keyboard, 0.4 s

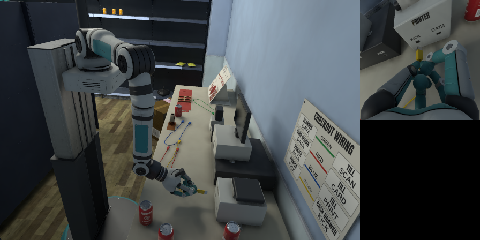R 97 699 695, 87 50 1, -49 85 -18, 21, tips 0 25 108, 19 -10 106, 6 2 144, 15 -20 78, -4 -4 144. Base. Camera 760, 2 46 89, 100 -5 0

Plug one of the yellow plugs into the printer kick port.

> d2 f6 k8 q2 z3
